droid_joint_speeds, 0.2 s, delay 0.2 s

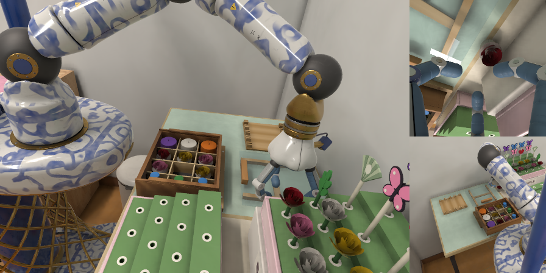R joints -26 58 -52 83 41 61 56, 593 -79 873, -3 -12 -99, 3 -99 12, 46, tips 0 -31 132, 27 15 133, -27 15 132. Torso joints 524. Base. Camera 441 -452 1247, -3 83 -55, 99 9 8

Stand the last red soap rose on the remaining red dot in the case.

[0.03, 0.02, 0.01, -0.04, 0.02, 0.00, 0.03, 0.68, 0.000, 0.000, 0.000, 0.000, 0.000, 0.000, 0.000, 0.000, 0.000, 0.000, 0.000, 0.000, 0.00]
